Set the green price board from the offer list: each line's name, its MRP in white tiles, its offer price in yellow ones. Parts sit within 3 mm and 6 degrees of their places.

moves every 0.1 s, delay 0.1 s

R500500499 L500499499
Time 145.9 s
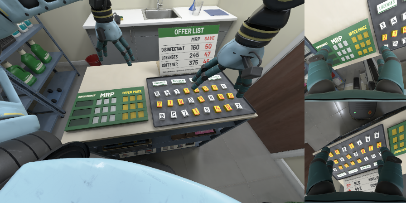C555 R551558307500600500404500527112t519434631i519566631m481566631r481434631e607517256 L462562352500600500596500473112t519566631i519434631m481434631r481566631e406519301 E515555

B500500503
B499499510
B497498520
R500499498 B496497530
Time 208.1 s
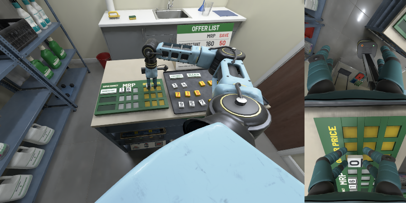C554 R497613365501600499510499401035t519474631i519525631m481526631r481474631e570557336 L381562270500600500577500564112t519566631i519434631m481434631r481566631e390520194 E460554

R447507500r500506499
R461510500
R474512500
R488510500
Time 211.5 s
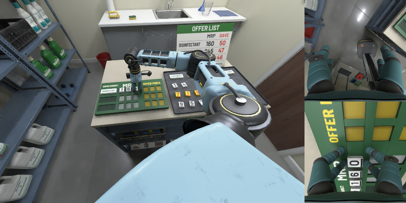C554 R477622366500600500510500401047t519469631i519531631m481531631r481469630e550562341 L381562269500600500577500564112t519566631i519434631m481434631r481566631e390520194 E460554

R503485499
R507482499
R517482498
R530483496
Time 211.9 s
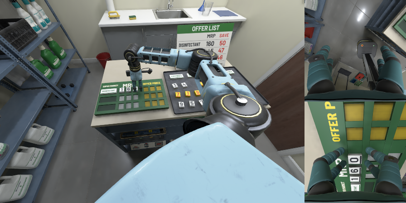C554 R479617366500600500510500401047t519469631i519531631m481531631r481469630e551561341 L381562269500600500577500564112t519566631i519434631m481434631r481566631e390520194 E460554

R544487495500501500500
R555491494500503500500
R561496493499504500500
R563498493499505499500
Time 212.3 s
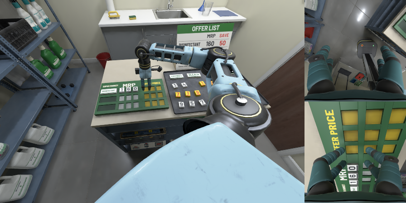C554 R496613364499600501507501400047t519469631i519531631m481531631r481469630e569557336 L381562269500600500577500564112t519566631i519434631m481434631r481566631e390520194 E460554

R563499493499505499500
R562499493499505499500
R562500492499506499500
R563500493500506499500
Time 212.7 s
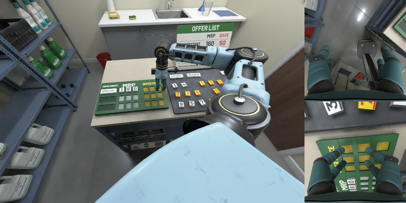C554 R515613362500600500502500400047t519469631i519531631m481531631r481469630e582554329 L381562270500600500577500564112t519566631i519434631m481434631r481566631e390520194 E460554

R563500493500506500500
R563500493500505500500
R562500492499505500500e530485459
R562502492499505499500
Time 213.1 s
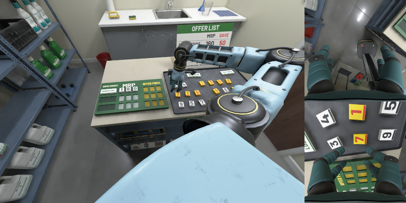C554 R537613360499600501495501400047t519469631i519531631m481531631r481469630e597547315 L380562270500600500577500564112t519566631i519434631m481434631r481566631e390520194 E460554

R558506493499504499500
R552512494500503499500
R540515495
R526517496
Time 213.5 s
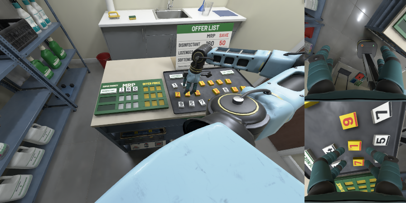C554 R559616357500600500490500400047t519469631i519531631m481531631r481469630e605541300 L380562270500600500577500564112t519566631i519434631m481434631r481566631e390520195 E460554

R513514497500501499500
R505509498
hold
hold
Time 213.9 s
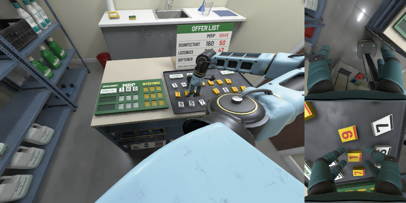C554 R562620357500600500489500401047t519469631i519531631m481531631r481469630e606541299 L380562270500600500577500564112t519566631i519434631m481434631r481566631e390520195 E460554

R500499499
hold
hold
hold
R499499499
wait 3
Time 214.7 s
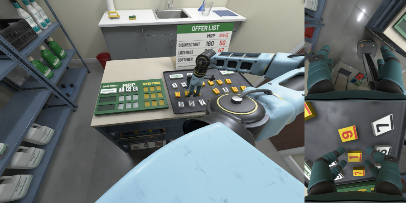C554 R562620357501600500489500401047t519469631i519531631m481531631r481469630e605541299 L380562270500600500577500564112t519566631i519434631m481434631r481566631e390520195 E460554

R501503499
R502507500
R502512500
R501513500
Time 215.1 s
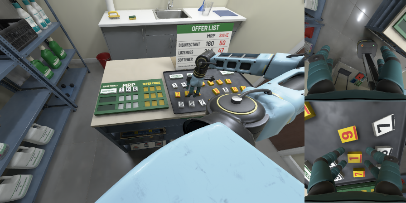C554 R562623357500600500489500401047t519469631i519531631m481531631r481469630e605541300 L380562270500600500577500564112t519566631i519434631m481434631r481566631e390520195 E460554

R500510499
hold
hold
hold
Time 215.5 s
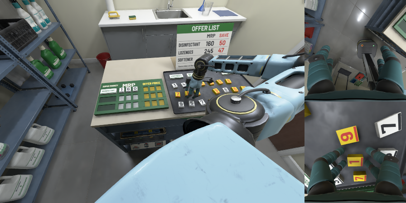C554 R562625357501600500489500401047t519469631i519531631m481531631r481469630e605541301 L380562270500600500577500564112t519566631i519434631m481434631r481566631e390520195 E460554

Rt500505500i500496500m500495500r500504500
hold
Rt500505500i500496500m500495500
Ri500496500m500495499r500504500
Rt500510497i500484496m500484495r500516496
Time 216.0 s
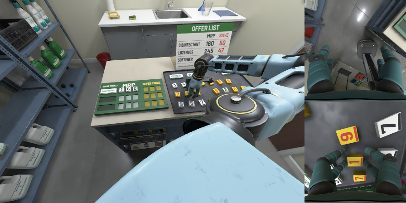C554 R562625357501600500489500401038t519474631i519528631m481527631r481472631e605541301 L380562270500600500577500564112t519566631i519434631m481434631r481566631e390520195 E460554

Rt500516494i500474491m500474490r500526491
R501498499t500498501i500502501m500500501r500501501
R500491499i500510503m500501501
R498483499
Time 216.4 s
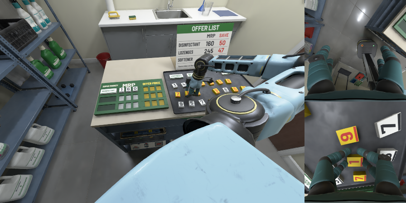C554 R562625357501600500489500401018t519481629i519515628m481526631r481473631e605541301 L380562270500600500577500564112t519566631i519434631m481434631r481566631e390520195 E460554

R489474500r500502500
R478470502500499500500t500499500e499505505
R463473504500497501500m500498500r500503500
R451481507500496500500
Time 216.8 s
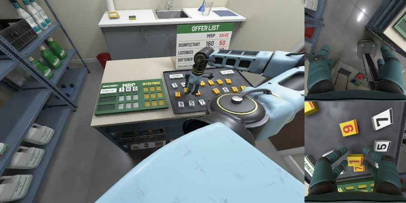C554 R557616358500600500490500401034t519474631i519525631m481527631r481473632e605541301 L380562270500600500577500564112t519566631i519434631m481434631r481566631e390520195 E460554

R442489508500495500500r500503499
R439495508500494500500m500497499r500503499
R439498507500493501500
R439499507500493501500m500496499r500503499
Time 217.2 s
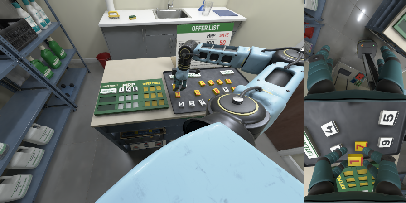C554 R535612361501600499498499400035t519474631i519525631m481527631r481474631e596548316 L380562270500600500577500564112t519566631i519434631m481434631r481566631e390519194 E460554

R439499507501493501500
R439499507501493501500m500496499
R439501507501494500500e454513534
R440502507500495500500m500495499r500504499e452511530
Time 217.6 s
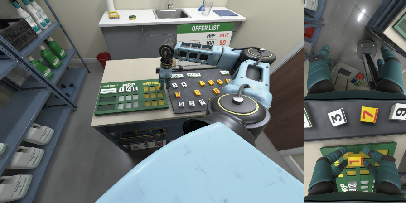C554 R513613364500600500506500400035t519474631i519525631m481527631r481474631e581554330 L381562270500600500577500564112t519566631i519434631m481434631r481566631e390520194 E460554

R445505507501495500500e452511525
R452507506501496501500
R466511503
R479512502m500495499
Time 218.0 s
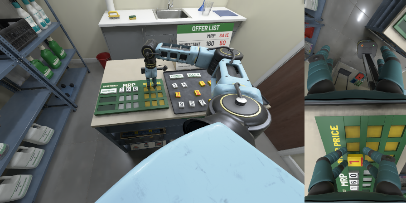C554 R497615367501600500511499401035t519474631i519525631m481527631r481474631e569557336 L381562269500600500577500564112t519566631i519434631m481434631r481566631e390520194 E460554

R491509500
R497505500r500505499
Rm500494499
hold
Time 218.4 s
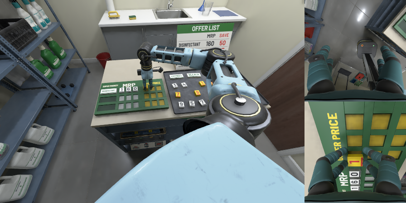C554 R493618367500600500511500401035t519474631i519525631m481526631r481474631e564559338 L381562269500600500577500564112t519566631i519434631m481434631r481566631e390520194 E460554

hold
hold
hold
R501499499m500494499r500506499
R502499499
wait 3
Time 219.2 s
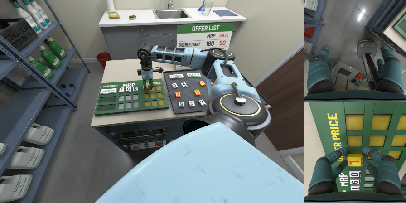C554 R494618367500600500511500401035t519474631i519525631m481526631r481474631e564559338 L381562269500600500577500564112t519566631i519434631m481434631r481566631e390520194 E460554

R501503499t500499500i500502500m500495499r500505499
R502507500
R502507500t500499500r500504499
R501506500t500499500m500496499
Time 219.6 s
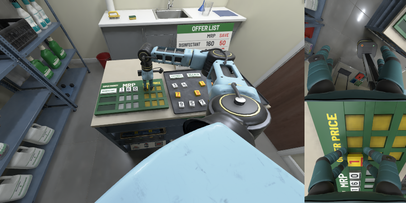C554 R494619368500600500511500401037t519474631i519526631m481526631r481474631e564559338 L381562269500600500577500564112t519566631i519434631m481434631r481566631e390520194 E460554

R500505499
R500506499
hold
R501502499
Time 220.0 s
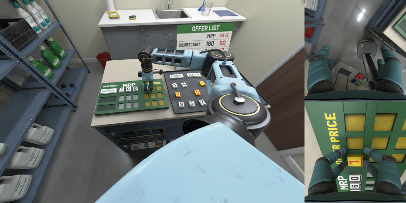C554 R494622368500600500511500401038t519473631i519527631m481526631r481473631e564560338 L381562269500600500577500564112t519566631i519434631m481434631r481566631e390520194 E460554

Rr500504499
hold
Rm500497499
Rt500496500i500505500m500501499r500499499
Rm500502499r500498499
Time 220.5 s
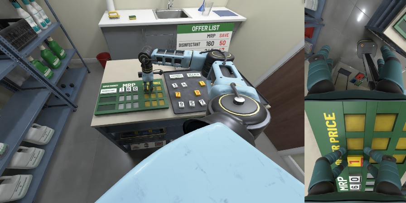C554 R494622368500600500511500401039t519472631i519528631m481527631r481473631e564560338 L381562269500600500577500564112t519566631i519434631m481434631r481566631e390520194 E460554

Ri500504500m500502499r500497499
Rm500503500r500497500
hold
R500499499r500498501
R500497499m500502501
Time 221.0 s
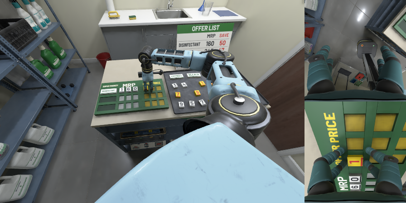C554 R494622368500600500511500401046t519469631i519531631m481530630r481470631e564560338 L381562269500600500577500564112t519566631i519434631m481434631r481566631e390520194 E460554

R500492499
R501487499
R505484500
R512482500
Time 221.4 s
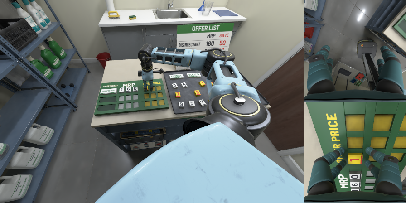C554 R494619368500600500511500401046t519469631i519531631m481532631r481469631e565560338 L381562269500600500577500564112t519566631i519434631m481434631r481566631e390520194 E460554

R526483503
R540485505500499500500
R552490507
R560494508
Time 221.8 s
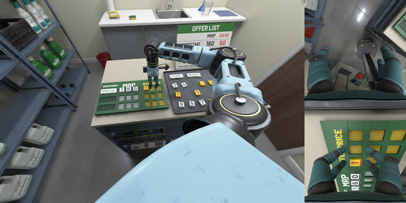C554 R506613369500600500512500401046t519469631i519531631m481532631r481469631e575556334 L381562269500600500577500564112t519566631i519434631m481434631r481566631e390520194 E460554

R563497508499499500500
R564498508499498499500
R564499508500498499500
R564499509500498499500
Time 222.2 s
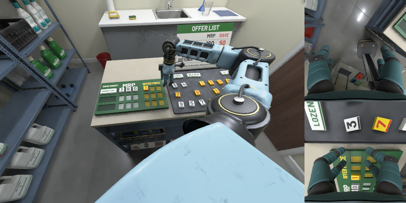C554 R528613373500600500514500401046t519469631i519531631m481532631r481469631e588551325 L381562270500600500577500564112t519566631i519434631m481434631r481566631e390520194 E460554

R564500508500498499500
R564499508500498500500
R564499508500498500500
R564499508500498500500
